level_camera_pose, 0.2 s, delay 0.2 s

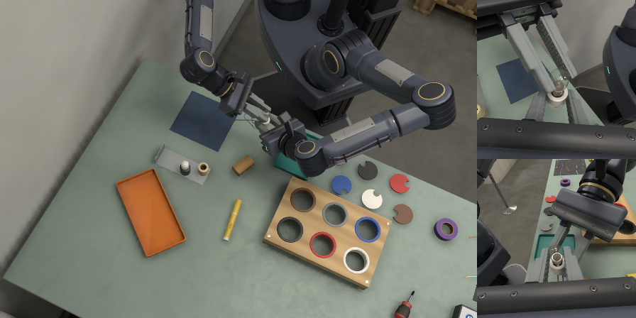R 163 1261 674, 79 55 -27, -32 0 -95, 21. L 171 1304 670, -41 57 71, 86 0 51, 29. Camera 1450, 7 92 39, 100 -8 0
R541815419579555473468500405021 L543826417459557571586500551029

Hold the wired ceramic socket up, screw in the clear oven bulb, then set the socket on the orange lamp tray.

R541817419578555469462500407019 L543826417459557571586500551023
